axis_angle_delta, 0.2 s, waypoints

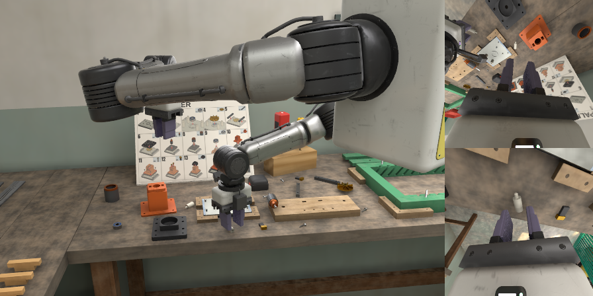R 410 138 36, 0 0 -100, -3 -100 0, 28. L 594 229 260, 0 0 -100, 96 27 0, 22. Base. Camera -354 673 564, 79 -53 -32, -56 -83 -2

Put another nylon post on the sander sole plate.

right position: 0.1 0.0 -0.2; rotation: 0.40 -0.03 0.92 0.1
left position: 0.0 0.0 0.0
base: 0.0 0.0 0.0
